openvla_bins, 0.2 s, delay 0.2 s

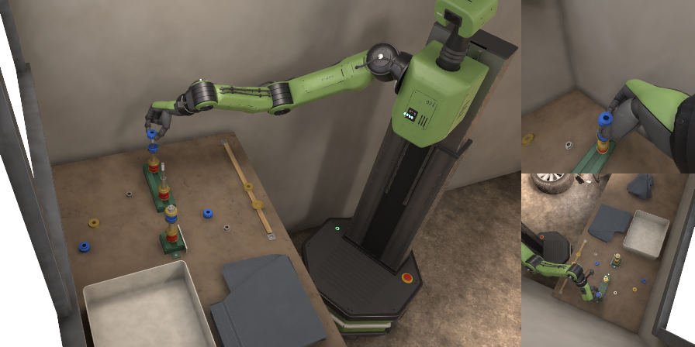R -327 -124 1596, -44 81 40, -69 -59 42, 14, tips 15 27 124, 15 67 125, 6 45 63, -10 42 56. Base. Camera 2109, 11 -68 -73

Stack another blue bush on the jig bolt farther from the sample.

127 135 135 128 127 127 0 128 128 128 128 128 128 128 128 128 128 128 128 128 128 128
